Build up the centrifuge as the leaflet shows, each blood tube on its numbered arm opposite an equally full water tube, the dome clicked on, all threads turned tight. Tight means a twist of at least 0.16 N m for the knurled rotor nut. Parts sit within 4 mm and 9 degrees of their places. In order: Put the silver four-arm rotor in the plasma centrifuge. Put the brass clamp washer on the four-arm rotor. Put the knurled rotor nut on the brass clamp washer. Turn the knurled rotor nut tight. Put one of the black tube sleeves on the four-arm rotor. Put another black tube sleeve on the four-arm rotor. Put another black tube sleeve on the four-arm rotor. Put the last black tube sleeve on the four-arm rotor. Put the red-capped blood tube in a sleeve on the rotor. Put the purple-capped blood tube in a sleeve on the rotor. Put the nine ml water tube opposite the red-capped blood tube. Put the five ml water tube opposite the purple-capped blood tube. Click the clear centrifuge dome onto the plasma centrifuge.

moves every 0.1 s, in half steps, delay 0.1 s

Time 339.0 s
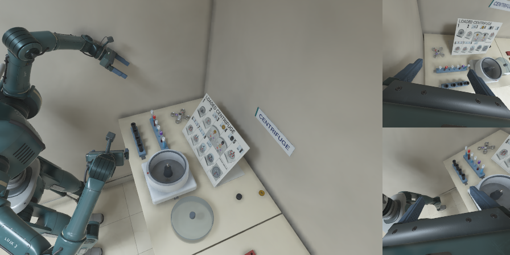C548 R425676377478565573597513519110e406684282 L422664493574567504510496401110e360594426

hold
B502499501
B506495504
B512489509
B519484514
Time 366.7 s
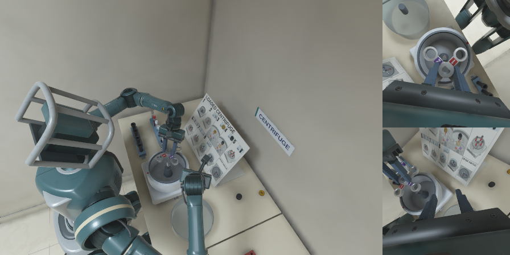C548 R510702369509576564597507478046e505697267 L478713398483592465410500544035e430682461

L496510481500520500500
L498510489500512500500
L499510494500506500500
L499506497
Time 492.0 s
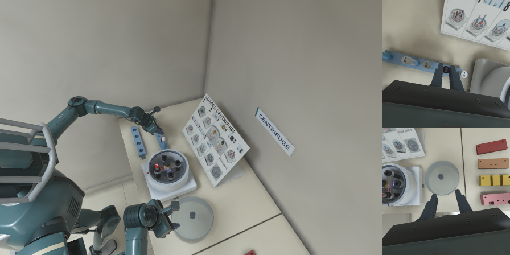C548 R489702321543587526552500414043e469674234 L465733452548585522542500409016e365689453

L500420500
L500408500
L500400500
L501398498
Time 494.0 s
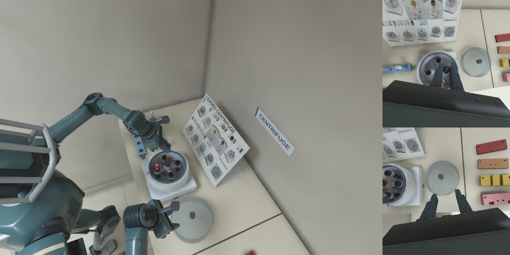C548 R489702321543587526552500414043e469675234 L482694387553585503506500400016e400669433

L510544463
L504544483498504499500
L501532496
L498518499500500500500
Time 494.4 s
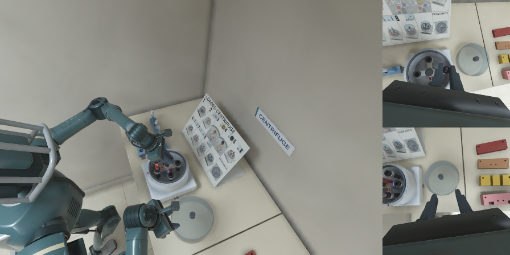C548 R489702321543587526552500414043e469675234 L484702382553585501503500400016e402673432

L500508500
hold
hold
hold
L500500500
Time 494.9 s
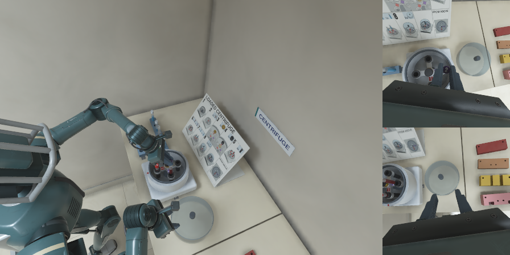C548 R489702321543587526552500414043e469675234 L484703382553585502503500400016e402674432

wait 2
L500502500
L498506499
L498510499
L498512499
L498512499
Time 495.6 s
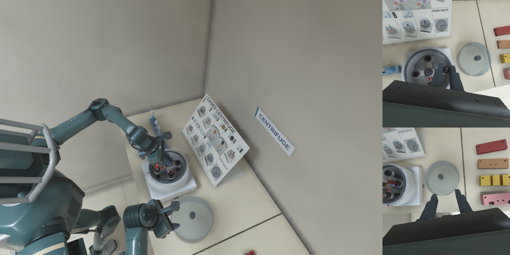C548 R489702321543587526552500414043e469675234 L483705381553585501503500400016e402675432

L500512500
L500512500
L500510500
L499506502
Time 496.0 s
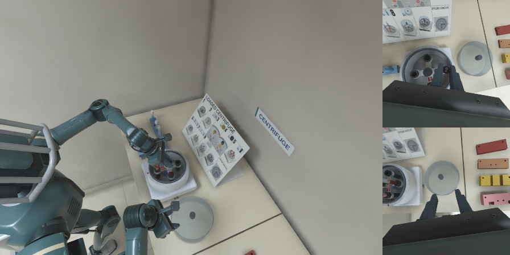C548 R489702321543587526552500414043e469675234 L483707381553585501503500400016e402676433

hold
L500502500
hold
hold
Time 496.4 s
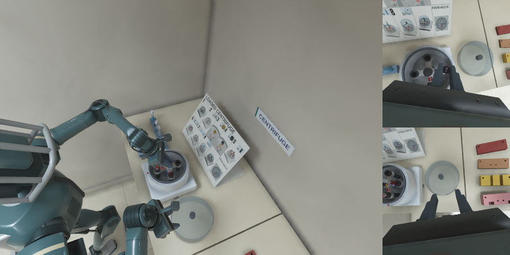C548 R489702321543587526552500414043e469675234 L483708381553585501503500400016e402676433

hold
L500510500e500498500
L500522500
L500536500
L500548500
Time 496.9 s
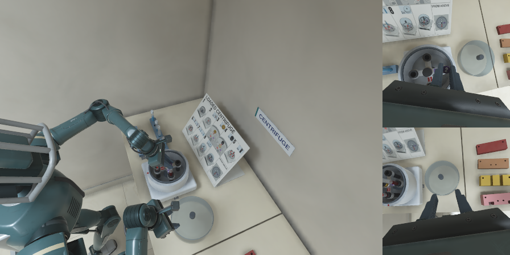C548 R489702321543587526552500414043e469674234 L483711381553585501503500400016e402678433

L502550501
L500544500
L500530500
L500516500
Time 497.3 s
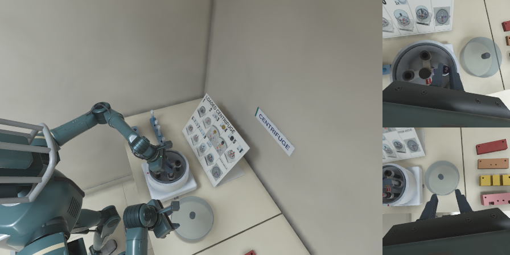C548 R489702321543587526552500414043e469674234 L483721381553585501503500400016e401683434

L500506500
hold
hold
L500500500500500500520
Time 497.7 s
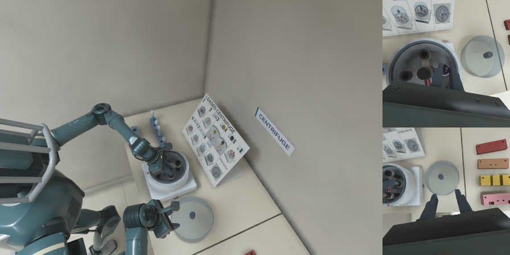C548 R489702321543587526552500414043e469674234 L483722381553585501503500400016e401683434

hold
hold
hold
hold
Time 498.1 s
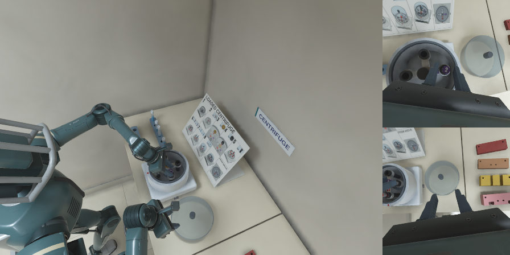C548 R489702321543587526552500414043e469674234 L483722381553585501503500400036e401683434

L500492500
L500480500
L498468506500498500500
L496460517500496500500
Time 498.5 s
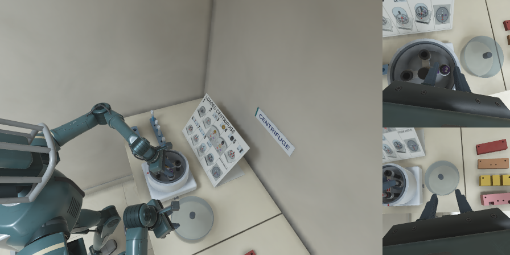C548 R489702321543587526552500414043e469674234 L483719382553585501503500400036e401681434

L492460538500492500500
L487468559500488500500
L483480580500484500500
L480492595500480500500
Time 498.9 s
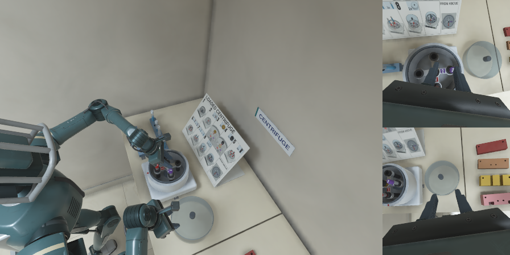C548 R489702321543587526552500414043e469674234 L481712391553585505510500400036e396678439

L478500601500478500500
L478502601500478500500
L478506601500478500500e451500530
L477514598500478500500e451500527
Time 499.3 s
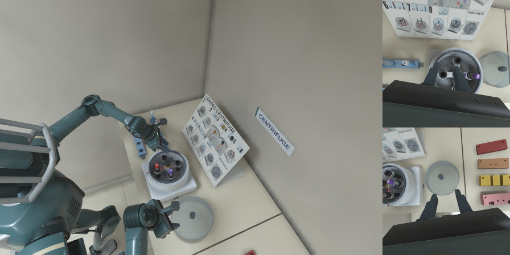C548 R489702321543587526552500414043e469674234 L476712412552585513526500403036e385679446

L479528592502480501500
L481540586502482501500
L484550578500484500500
L483556568500484500500
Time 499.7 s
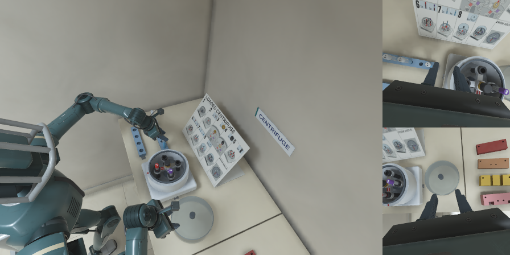C548 R489702321543587526552500414043e469674234 L472718432549585521539500408036e376682450

L487550552500488500500
L492540533500492500500
L496526517
L498514506
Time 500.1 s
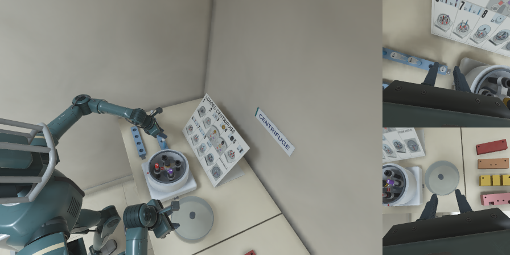C548 R489702321543587526552500414043e469674234 L470728442547585524546500411036e372686451

hold
L500502500
hold
hold
hold
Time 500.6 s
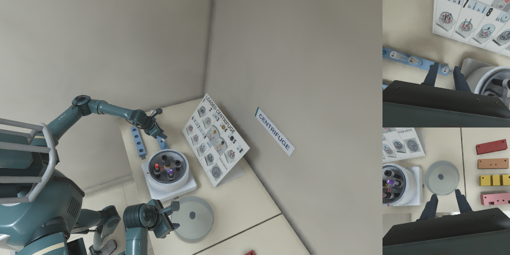C548 R489702321543587526552500414043e469674234 L470729442547585524546500411036e372687451

L501506498
L501512498
L500522500
L500528500
L498528499
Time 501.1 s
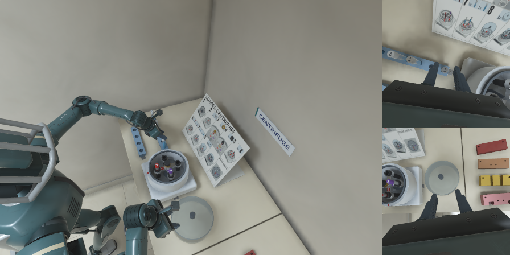C548 R489702321543587526552500414043e469674234 L470733442547585524546500411036e372688451

L499526497
L500518500
L500512500
hold
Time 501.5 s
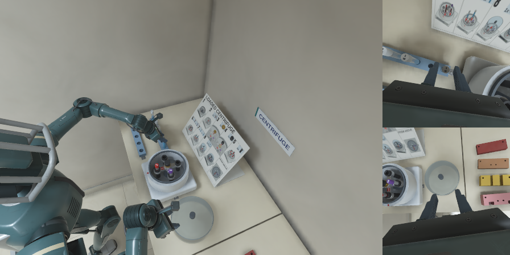C548 R489702321543587526552500414043e469674234 L470737442547585524546500411036e372690451

hold
hold
L500500500500500500464
hold
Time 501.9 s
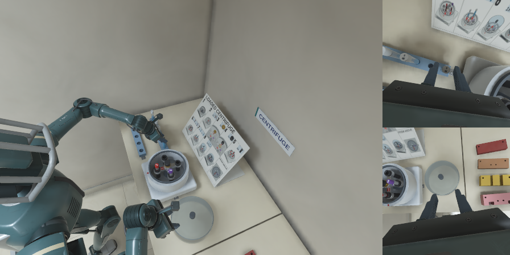C548 R489702321543587526552500414043e469674234 L470738442547585524546500411035e372690451

hold
hold
hold
hold
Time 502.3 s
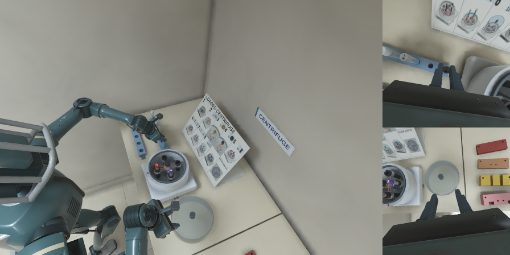C548 R489702321543587526552500414043e469674234 L470738442547585524546500411016e372690451

L500494500
L500486500
L501468498
L502448497
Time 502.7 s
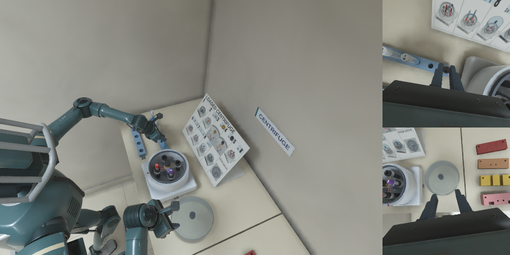C548 R489702321543587526552500414043e469674234 L470736442547585524546500411016e372689451

L507428490500502500500
L509414482500504500500
Re500500500 L515408471500506500500e522454493
L517404463500508500500
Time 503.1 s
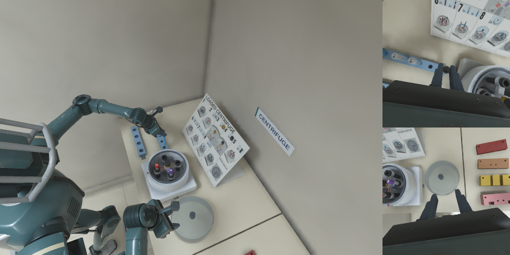C548 R489702321543587526552500414043e469674234 L471720439548585523545500410016e375682450

L523408455502510501500
L525416449500512500500
L531434439500514500500
L536456428500516500500
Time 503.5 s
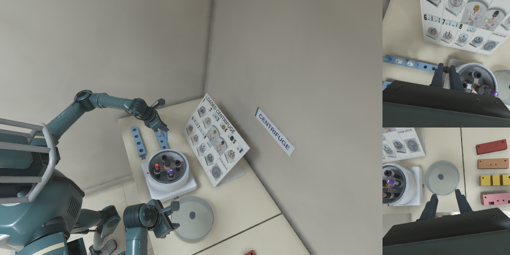C548 R489702321543587526552500414043e469674234 L476701429549585520537500407016e384673446

L540478419500518500500
L542494415500520500500
L541508417500518500500
L537516424498516499500
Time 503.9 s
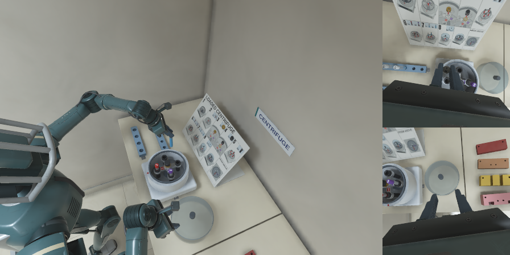C548 R489702321543587526552500414043e469674234 L485697411551585513524500403016e395671438

L530522438498514499500
L522522457501510498500
L512520475501506498500
L506514487
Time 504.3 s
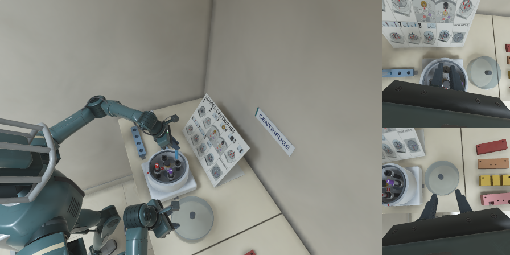C548 R489702321543587526552500414043e469674234 L491701399553585509516500401016e400673434

L502508497
L500504500
hold
hold
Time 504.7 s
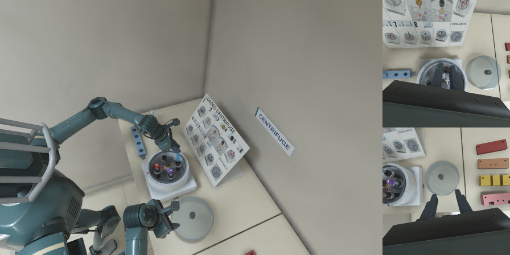C548 R489702321543587526552500414043e469674234 L491703399553585508515500401016e401674434

hold
L500500500
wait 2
L500502500
L500508500
L498512499
L498512499
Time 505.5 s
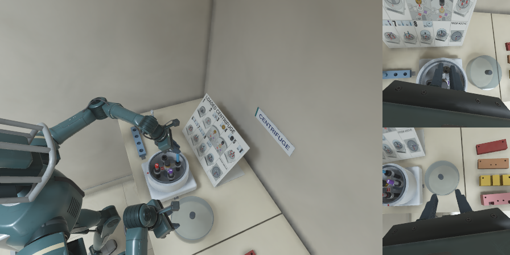C548 R489702321543587526552500414043e469674234 L491705398553585508515500401016e400675434

L500510500
L500512500
L500512500
L500510500
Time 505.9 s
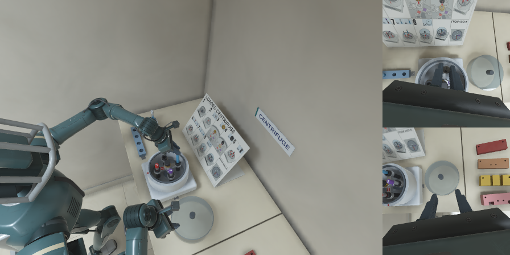C548 R489702321543587526552500414043e469674234 L491707398553585508515500401016e400676434

L500506500
hold
hold
hold
L500510500
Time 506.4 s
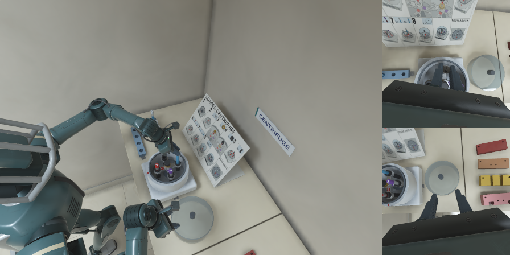C548 R489702321543587526552500414043e469674234 L491708398553585508515500401016e400676434

L500522500
L500538500
L500548500
L500550500
